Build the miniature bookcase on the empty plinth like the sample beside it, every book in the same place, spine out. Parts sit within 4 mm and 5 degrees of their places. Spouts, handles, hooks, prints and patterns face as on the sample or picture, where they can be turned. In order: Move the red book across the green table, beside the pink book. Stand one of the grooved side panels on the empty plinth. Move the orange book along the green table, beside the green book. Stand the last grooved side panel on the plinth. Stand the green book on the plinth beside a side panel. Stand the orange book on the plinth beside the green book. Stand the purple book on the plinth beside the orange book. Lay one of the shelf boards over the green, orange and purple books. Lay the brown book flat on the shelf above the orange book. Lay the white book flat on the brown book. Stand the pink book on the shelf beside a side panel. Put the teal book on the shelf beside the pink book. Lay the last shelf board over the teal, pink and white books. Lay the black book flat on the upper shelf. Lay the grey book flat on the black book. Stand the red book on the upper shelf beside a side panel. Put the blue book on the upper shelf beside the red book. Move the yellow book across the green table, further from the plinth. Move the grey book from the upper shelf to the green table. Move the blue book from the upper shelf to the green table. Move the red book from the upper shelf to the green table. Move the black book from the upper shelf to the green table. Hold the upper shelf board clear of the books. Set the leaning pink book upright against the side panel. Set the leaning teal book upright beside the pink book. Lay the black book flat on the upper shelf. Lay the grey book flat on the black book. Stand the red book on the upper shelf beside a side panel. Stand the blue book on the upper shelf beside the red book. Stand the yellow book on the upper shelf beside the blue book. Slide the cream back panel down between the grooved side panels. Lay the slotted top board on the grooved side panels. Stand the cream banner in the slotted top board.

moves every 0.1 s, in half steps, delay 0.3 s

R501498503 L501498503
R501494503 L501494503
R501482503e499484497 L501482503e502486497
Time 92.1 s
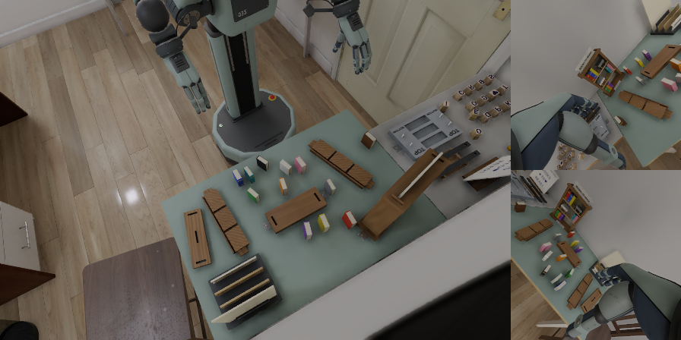C563 R450641379500600500552500415081t513490603i518589604m503590605r489590602e458576457 L551646406500600500448500585080t513510603i518411604m503411605r489410602e531577496

R499466504e501466496 L499466502e502468497
R498454503e501458498 L498454503e499458497
R501446503e497458501 L499446504e498458499
R501450503e498460499 L501450503e501460498
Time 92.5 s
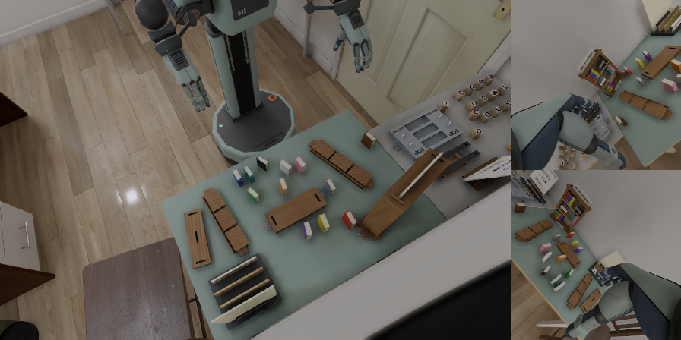C563 R451639379500600500552500415081t513490603i518589604m503590605r489590602e457575457 L551644406500600500448500585080t513510603i518411604m503411605r489410602e531576496

R501456503e499460497 L501456503e502462497
R499462502e501462496 L501464503e501462496
R499462502e502462497 L501462503e501462496
R501460503e502460497 L501460503e502462497
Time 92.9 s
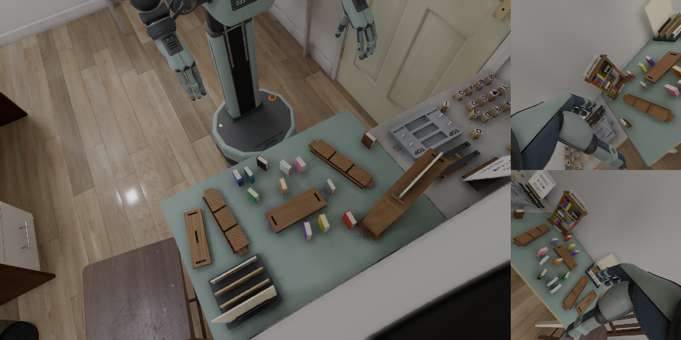C563 R450628379500600500552500415081t513490603i518589604m503590605r489590602e457565458 L551633406500600500448500586080t513510603i518411604m503411605r489410602e531567497

R499462504e502462497 L499464504e503462495
R499474504e504468493 L499476504e503468492
hold
hold
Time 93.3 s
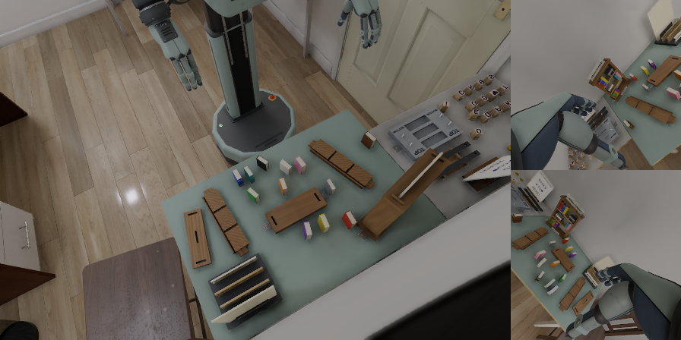C563 R450619379500600500552500415081t513490603i518589604m503590605r489590602e457556458 L551624406500600500448500585080t513510603i518411604m503411605r489410602e531558497

hold
hold
hold
B501499500
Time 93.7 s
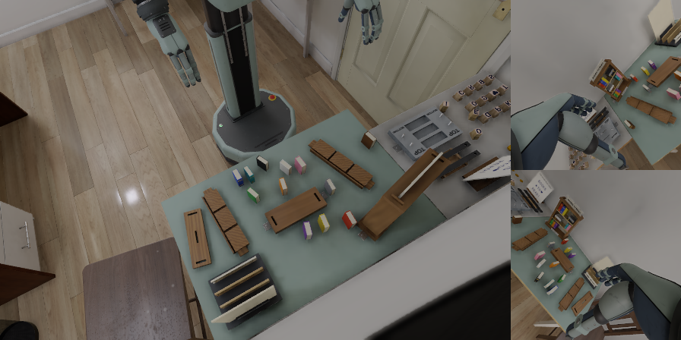C563 R450618379500600500552500415081t513490603i518589604m503590605r489590602e458552457 L551623406500600500448500585080t513510603i518411604m503411605r489410602e531553496

B506496499
B514490498
B522483497
B530476495
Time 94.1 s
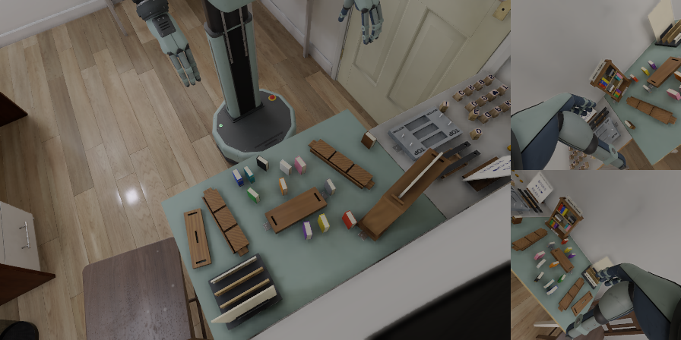C563 R450617379500600500552500415081t513490603i518589604m503590605r489590602e458552457 L551622406500600500448500586080t513510603i518411604m503411605r489410602e531553496

B537471494
B543466494
B548463493
B551461492
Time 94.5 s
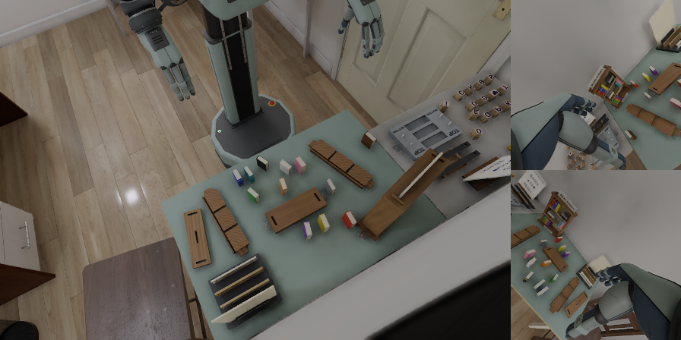C563 R448617365500600500551500414081t513490603i518589604m503590605r489590602e456552445 L549622391500600500449500586080t513510603i518411604m503411605r489410602e530554484

B551460492
B551460492
B550461493
B547464493
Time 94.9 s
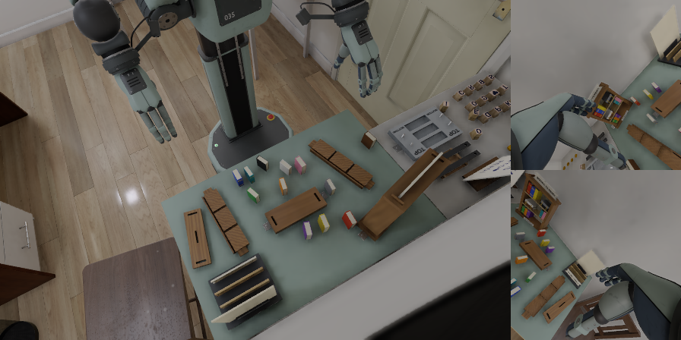C563 R440618338500600500549500413081t513490603i518589604m503590605r489590602e451552420 L542623362500600500451500587080t513510603i518411604m503411605r489410602e526554457

B543466493
B537471494
B531476495
B524482497
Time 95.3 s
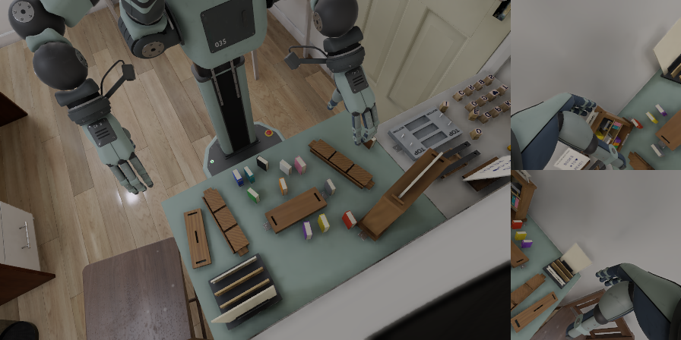C563 R433618314500600500547500412081t513490603i518589604m503590605r489590602e445552393 L535622336500600500453500588080t513510603i518411604m503411605r489410602e521553428

B516488498
B507494499
hold
hold
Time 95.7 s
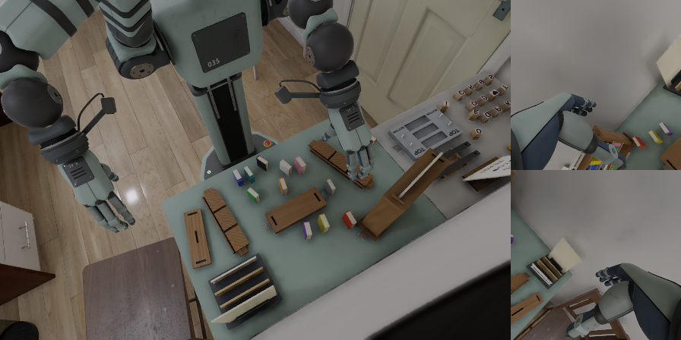C563 R428618297500600500546500411081t513490603i518589604m503590605r489590602e441552376 L530623317500600500454500589080t513510603i518411604m503411605r489410602e517553410

hold
hold
hold
hold
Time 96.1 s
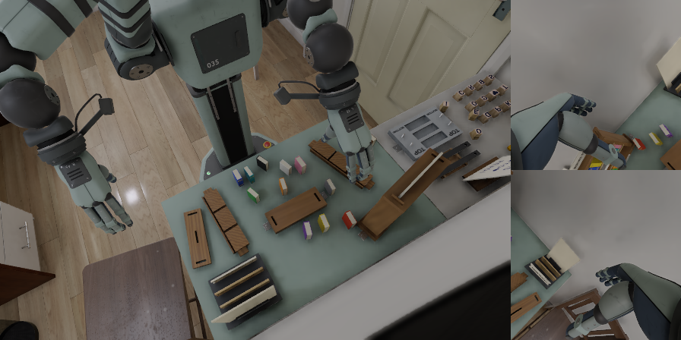C563 R428617296500600500546500411081t513490603i518589604m503590605r489590602e441552374 L530622316500600500454500589080t513510603i518411604m503411605r489410602e517553407

hold
hold
hold
R501498503 L503500504
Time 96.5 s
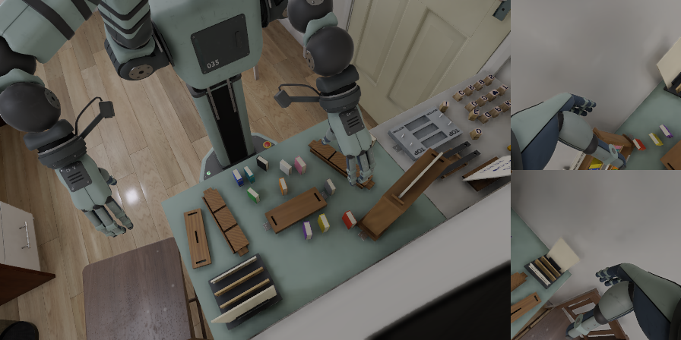C563 R428618295500600500546500411081t513490603i518589604m503590605r489590602e440552373 L530623315500600500454500589080t513510603i518411604m503411605r489410602e517554407

L504502505502502501500
L508502507
L512502511503504504500e530504503
L517502519503506506500e545506505
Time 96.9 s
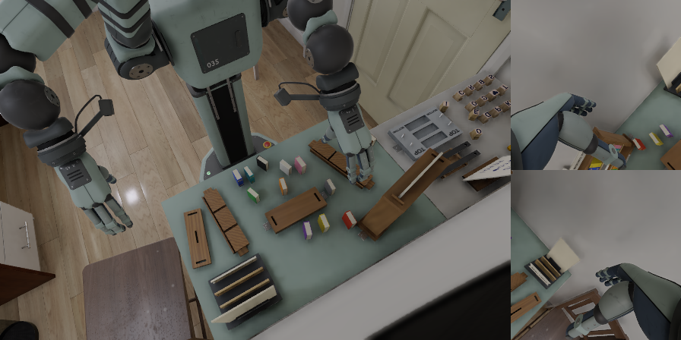C563 R428617295500600500546500411081t513490603i518589604m503590605r489590602e440552373 L530623316500600500455500589080t513510603i518411604m503411605r489410602e517553407

L523506524505506507500e550506509
L525508525505508507500e554508509
L527510529505510507500e563514514
L532510534506510510500e572518519
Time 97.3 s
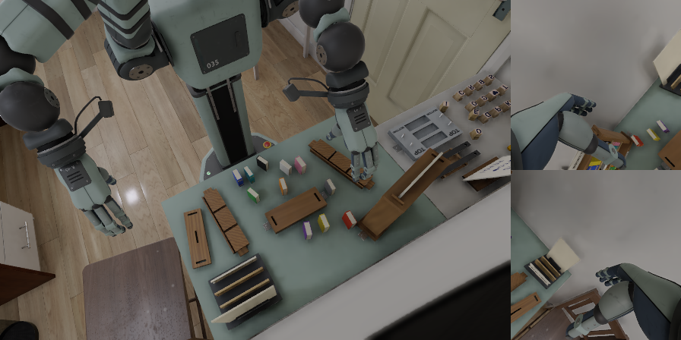C563 R427618295500600500546500411081t513490603i518589604m503590605r489590602e440552373 L532623317497600502457497590080t513510603i518411604m503411605r489410602e523554408

L537512537506512510500e575524521
L540514543506514510500e578530528
L542516548505514512500e580536533
L544516549502516513500e582544538
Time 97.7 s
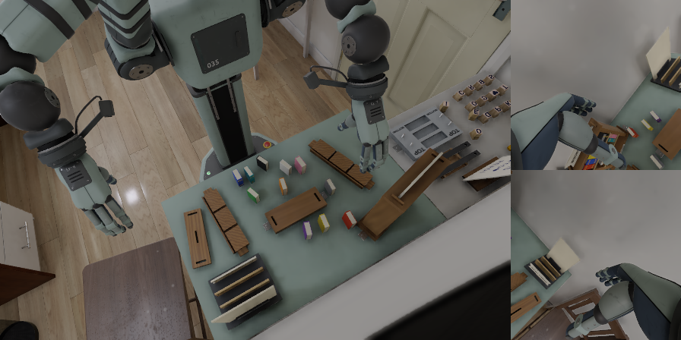C563 R428617295500600500546500411081t513490603i518589604m503590605r489590602e440552373 L539626324490599508465489593080t513510603i518411604m503411605r489410602e536556412

L545520555502516513500e581552543
L547522560500516512500e577558547
L547524563500518512500e569562552
L547528567499518511500e565568556
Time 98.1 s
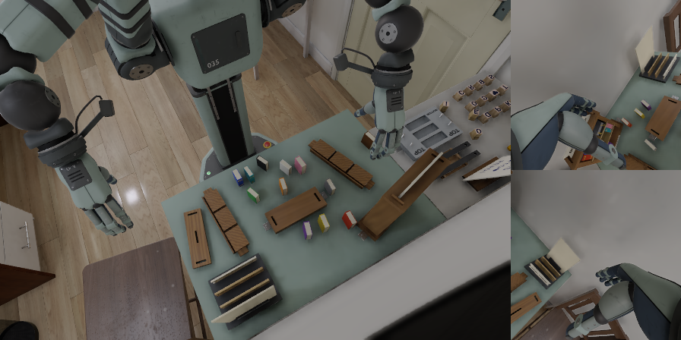C563 R428617295500600500546500411081t513490603i518589604m503590605r489590602e440552373 L547630333484598511476485596080t513510603i518411604m503411605r489410602e554564420

L548530570497516510500e556572561
L546530574495516509500e547576563
L541532575493514508500e538576564
L538534576493512508500e528574566
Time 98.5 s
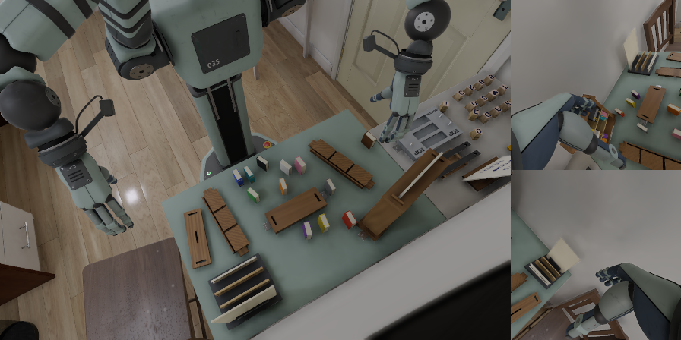C563 R428617295500600500546500411081t513490603i518589604m503590605r489590602e440552373 L558635347477596514490484598080t513510603i518411604m503411605r489410602e570578433

L535534577494512506500e518570563
L531534577494512503500e510568560
L525532574492510502500e503566561
L522532572494508503500
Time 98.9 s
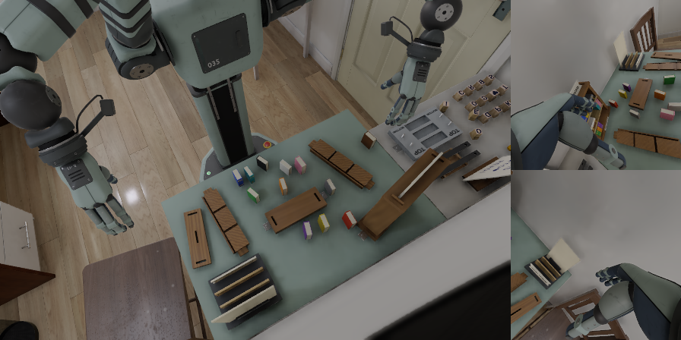C563 R428617295500600500546500411081t513490603i518589604m503590605r489590602e440552373 L568644365471595511503489599080t513510603i518411604m503411605r489410602e579595448

L516530566495506502500
L512528561495504502500
L507524557496504500500
L504522550496504500500
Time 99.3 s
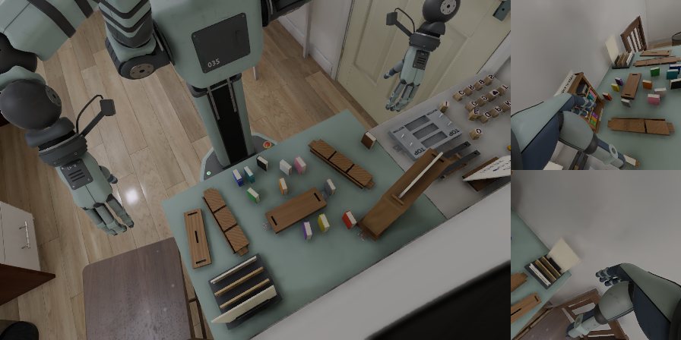C563 R428617295500600500546500411081t513490603i518589604m503590605r489590602e440552373 L574651379470595508509494599080t513510603i518411604m503411605r489410602e579609462

L503518540
L502512533497502501500
L501508523
L498504512
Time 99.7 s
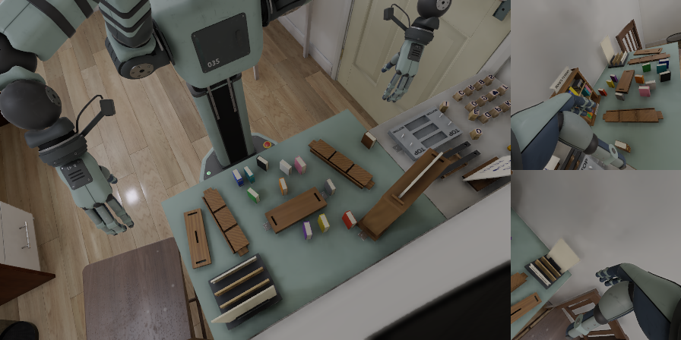C563 R428617295500600500546500411081t513490603i518589604m503590605r489590602e440552373 L576657393469595505513499599080t513510603i518411604m503411605r489410602e576619472

L497500505
hold
hold
hold
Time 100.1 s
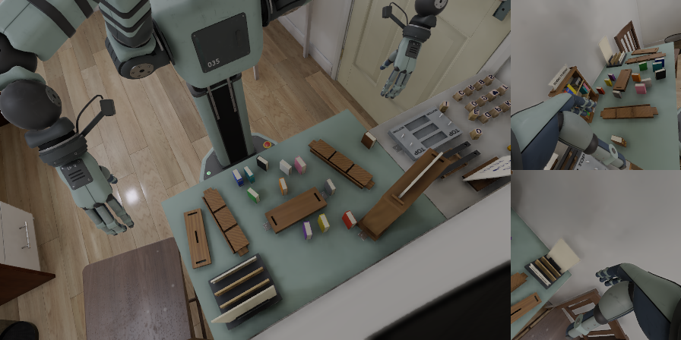C563 R428617295500600500546500411081t513490603i518589604m503590605r489590602e440552373 L577659397469595504513500599080t513510603i518411604m503411605r489410602e574623476

hold
hold
L495496502
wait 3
R497502501
R496508500502498501500
R497522496504496500500
R498538492508494502500e485504478
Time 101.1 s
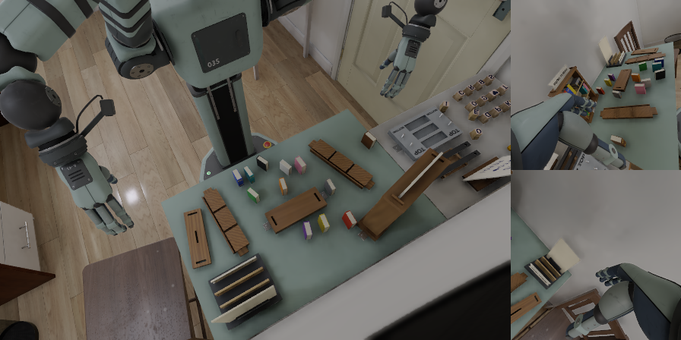C563 R428617295500600500546500411081t513490603i518589604m503590605r489590602e440552373 L577659397469595504513500599080t513510603i518411604m503411605r489410602e574623476

R499556490511492504500e478504470 Le499492502
R500570491514488503500e475508459
R504582493516486504500e471512450
R507596495517482503500e463518443
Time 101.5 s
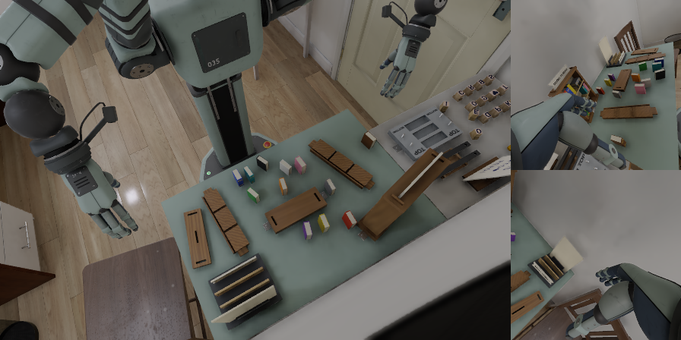C563 R428621295499600502547502412081t513490603i518589604m503590605r489590602e439553370 L577659397469595504513500599080t513510603i518411604m503411605r489410602e574623476

R512606500517480503500e457524437
R518610505518478501500e454530435
R524612514519476499500e447536431
R530610521518474496500e441544433
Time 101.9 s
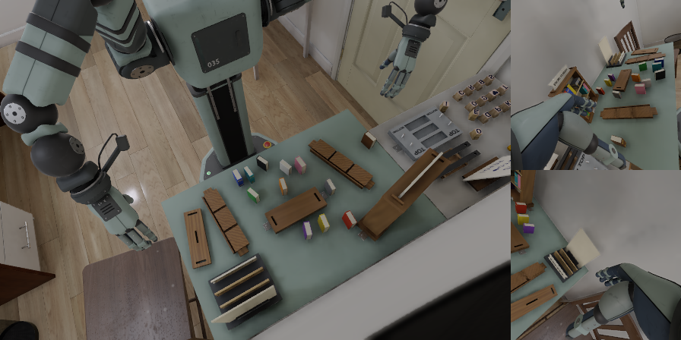C563 R429640293495599515557515419081t513490603i518589604m503590605r489590602e432555359 L577659397469595504513500599080t513510603i518411604m503411605r489410602e574623476

R533604527517474494500e437552436
R536594529515474490500e433560440
R538584530511476488500e429564447
R537570528508478486500e427570455
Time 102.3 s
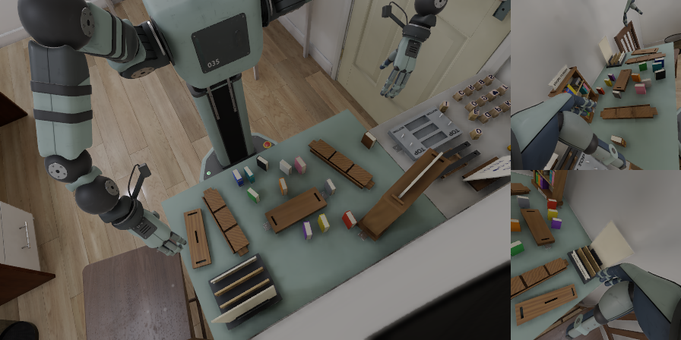C563 R434662295492596526569525432081t513490603i518589604m503590605r489590602e420563344 L577659397469595504513500599080t513510603i518411604m503411605r489410602e574623476

R535556524506482485500e424572464
R529542518504484484500e422576472
R517528510501488482500e424574485
R508520502498492483500e425572495
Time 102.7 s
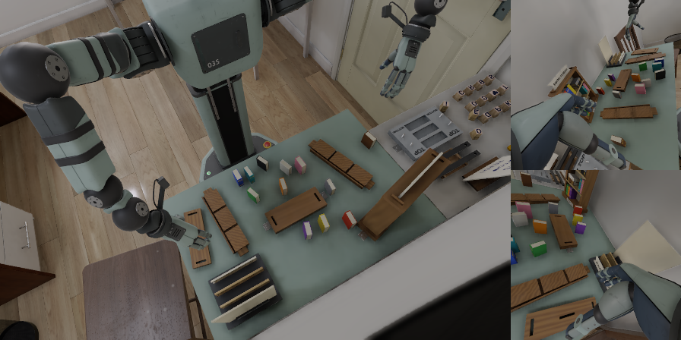C563 R444684302493593536584525451081t513490603i518589604m503590605r489590602e405577333 L577659397469595504513500599080t513510603i518411604m503411605r489410602e574623476

R496510495496496486500e429568504
R483502490495498488500e429564513
R471498486495500488500e434558520
R461494483496502491500e441556524
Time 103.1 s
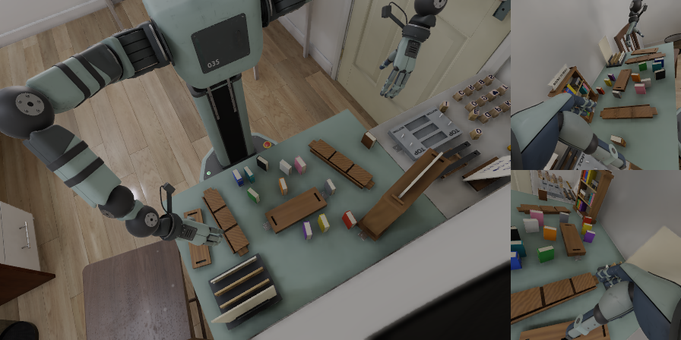C563 R449691304501593537590516459081t513490603i518589604m503590605r489590602e387594329 L577659397469595504513500599080t513510603i518411604m503411605r489410602e574623477

R454494484495504493500e445546529
R449492485494504494500e454534529
R448492487495504497500e458532530
R450492491497506498500e464524528
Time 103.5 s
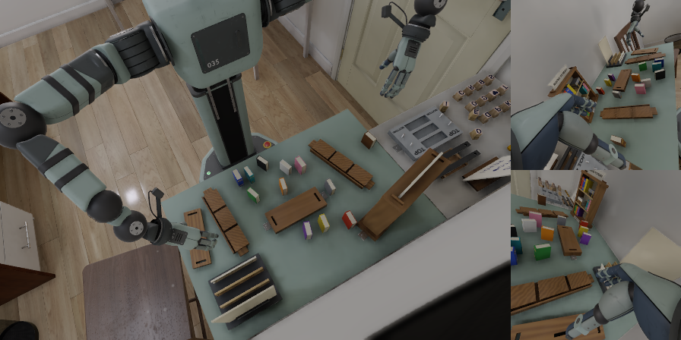C563 R443692301509594534591506459081t513490603i518589604m503590605r489590602e372607333 L576659397469595504513500599080t513510603i518411604m503411605r489410602e574623476

R453492494497506498500e471518527
R462492495496504500500e479512521
R471496498e486512513
R482498499
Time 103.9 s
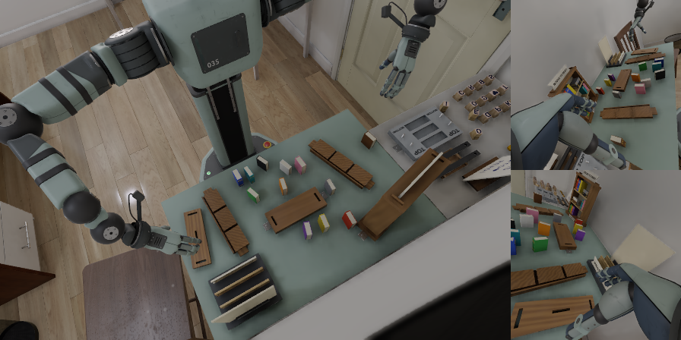C563 R432690298514595530590501455081t513490603i518589604m503590605r489590602e362614340 L576659397469595505513500599080t513510603i518411604m503411605r489410602e574623476

R493498501
hold
hold
hold
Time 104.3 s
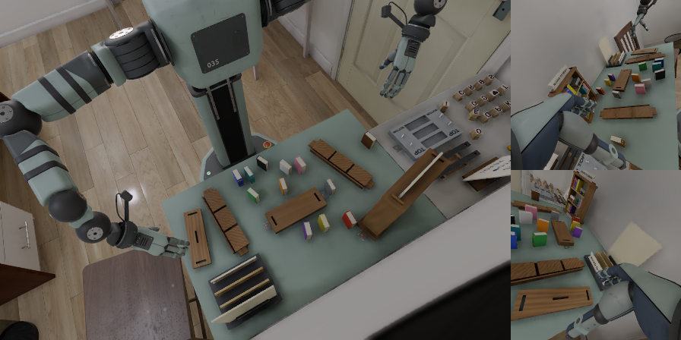C563 R425689296514595528589500454081t513490603i518589604m503590605r489590602e359616344 L576659397469595505513500599080t513510603i518411604m503411605r489410602e574623476

hold
hold
R498498503
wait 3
E499512
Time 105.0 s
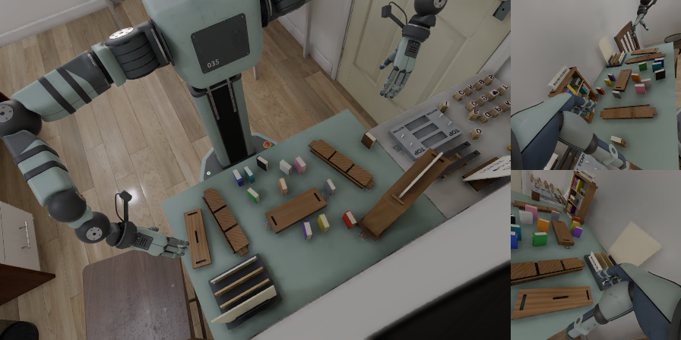C563 R425689297514595528589500454081t513490603i518589604m503590605r489590602e359616344 L576659397469595505513500599080t513510603i518411604m503411605r489410602e574623476

E496536
E493562
E492575
E493566
hold
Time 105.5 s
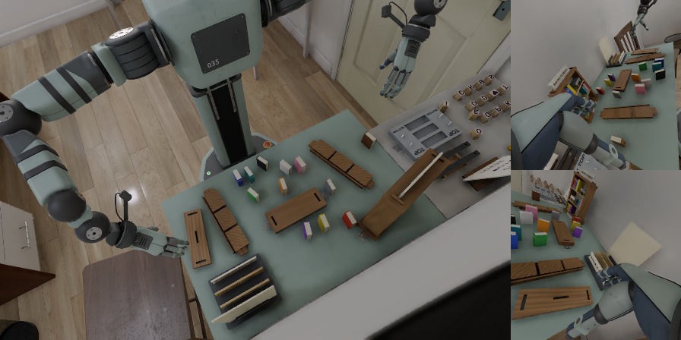C563 R425689297514595528589500454081t513490603i518589604m503590605r489590602e358616344 L576659397469595504513500599080t513510603i518411604m503411605r489410602e574623476

hold
hold
hold
hold
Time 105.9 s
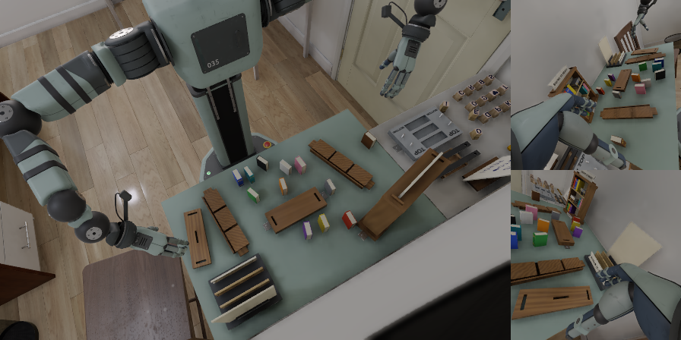C563 R425689297514595528589500454081t513490603i518589604m503590605r489590602e358616344 L576659397469595505513500599080t513510603i518411604m503411605r489410602e574623476

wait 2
B500503500
B500513501
B499528502
B499540504
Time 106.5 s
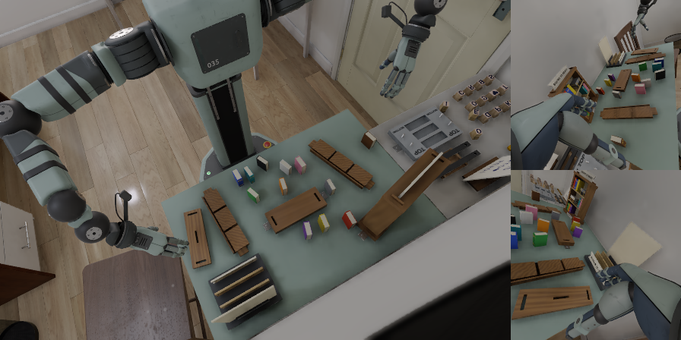C563 R425689297514595528589500454081t513490603i518589604m503590605r489590602e358616344 L576659397469595505513500599080t513510603i518411604m503411605r489410602e574623476

B499543504
B499539504
R496500500500502500500 B499527502
hold
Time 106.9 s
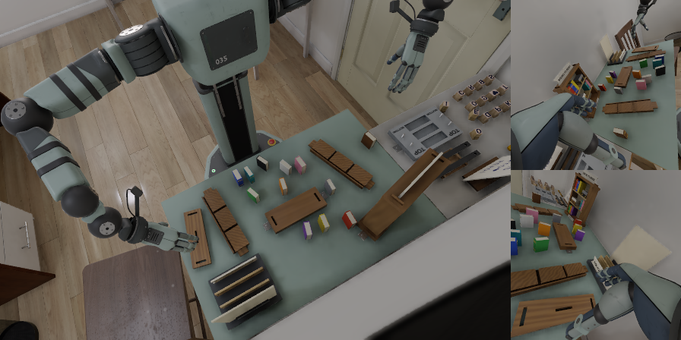C563 R432690300515595528589500454081t513490603i518589604m503590605r489590602e368616349 L582658400470595505513499599080t513510603i518411604m503411605r489410602e583623482

hold
hold
hold
hold
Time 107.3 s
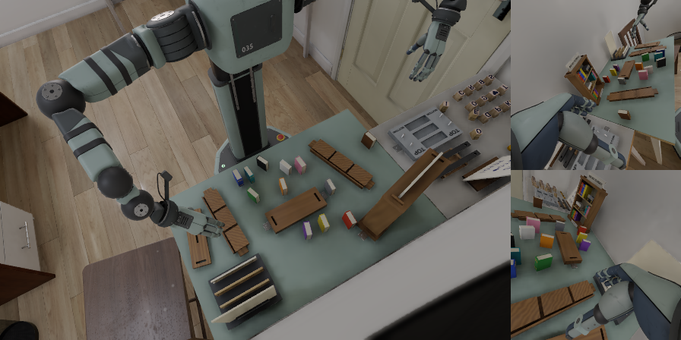C563 R449688308513595527589501454081t513490603i518589604m503590605r489590602e380616354 L599660411468595504512500599080t513510603i518411604m503411605r489410602e594623489

hold
hold
hold
hold
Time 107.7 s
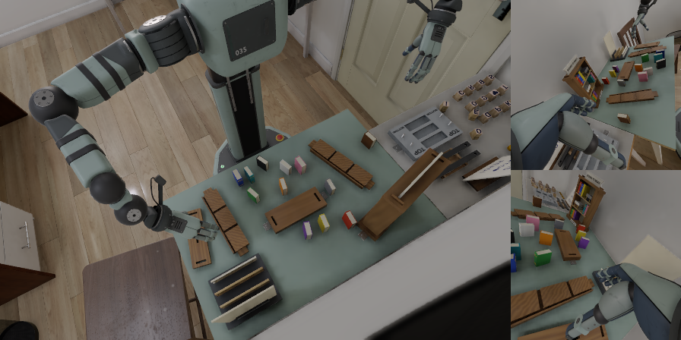C563 R446689307514595528589500454081t513490603i518589604m503590605r489590602e379616354 L596659409469595504512500599080t513510603i518411604m503411605r489410602e593623488

hold
Ri499500500m500493500r500498500
Ri497500500m500474495r500479500
Ri496500500m501455478r501453487
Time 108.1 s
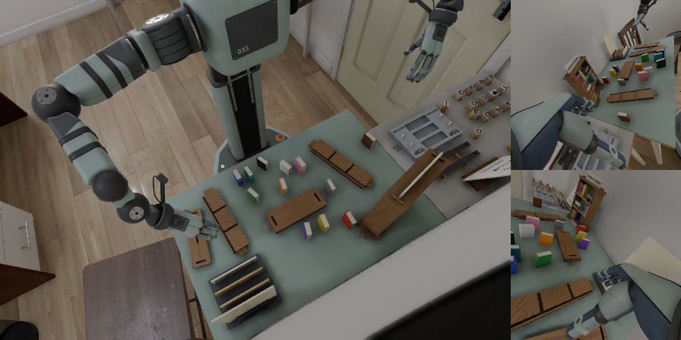C563 R447689307514595528589500454081t513490603i518589604m503590605r489590602e379616354 L596659409469595504512500599080t513510603i518411604m503411605r489410602e593623489

Ri496500500m502456461r502449465
Rm501473463r502466454
Rm500491478r501489468
Rm501498492r501499485
